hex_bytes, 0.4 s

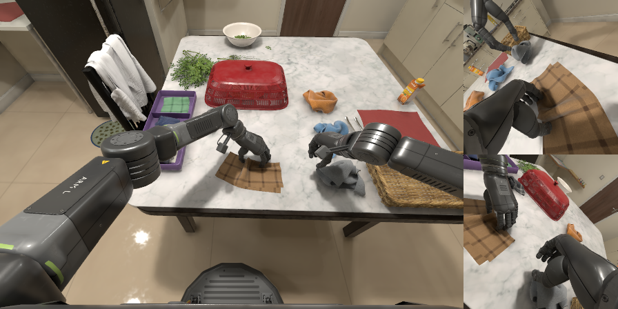R 267 526 372, 0 100 0, -20 0 98, 25, tips 15 27 124, 21 67 126, 4 67 125, -13 68 122, -28 70 110. L 76 627 432, 2 100 0, -98 1 21, 55, tips 14 -13 124, 21 -80 125, 4 -84 125, -13 -83 122, -28 -84 109. Base. Head 0 52. Camera 642, 0 80 60, 100 0 0

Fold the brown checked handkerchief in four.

7FA801803800800800BBF8008008008008008008008008008008008008008008008048007F8800800800D818067B67EA7FE8657E88008717E980187D801801881801800800800800800
